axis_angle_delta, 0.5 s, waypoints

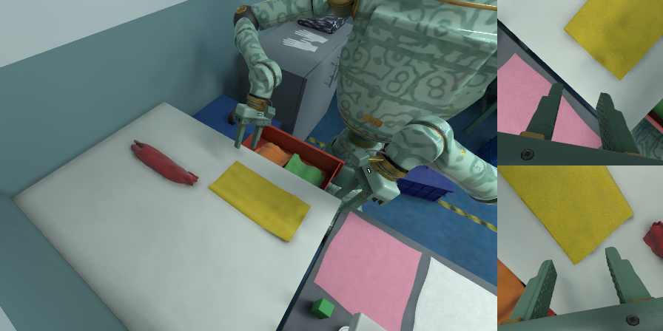R 458 -284 876, 48 8 -87, 82 -39 42, 53. L 493 42 924, 35 -23 -91, -83 -53 -18, 37. Base. Camera 854 4 1405, -50 -34 -79, -61 79 4

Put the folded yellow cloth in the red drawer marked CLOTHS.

right position: 0.3 1.3 0.7; rotation: 0.13 0.38 -0.91 8.7
left position: 2.3 1.5 2.0; rotation: -0.42 0.59 0.69 8.5; gripper: 4.0
base: 0.0 0.0 0.0
